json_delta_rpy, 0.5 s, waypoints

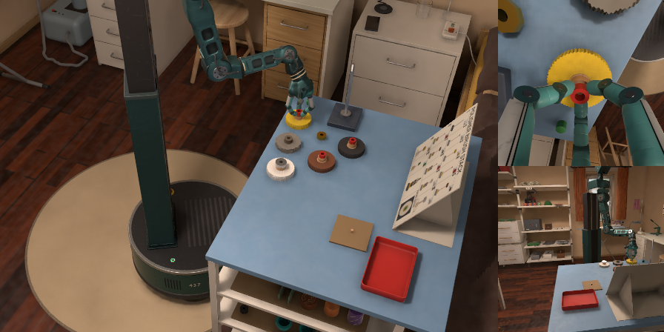R 452 20 52, 0 0 -100, -74 67 0, 18, tips 0 -18 152, 14 8 152, -15 9 152. Base. Camera 2 -1736 1545, 10 70 -70, 99 -14 1

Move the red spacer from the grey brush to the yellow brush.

{"arm": {"position": {"x": 1.2, "y": 0.2, "z": -3.2}, "grip": 0.02, "thumb": {"thumb_x": 0.0, "thumb_y": 9.4, "thumb_z": -4.4}, "index": {"index_x": -9.0, "index_y": -9.0, "index_z": -6.0}, "middle": {"middle_x": 10.0, "middle_y": -9.0, "middle_z": -6.0}}}
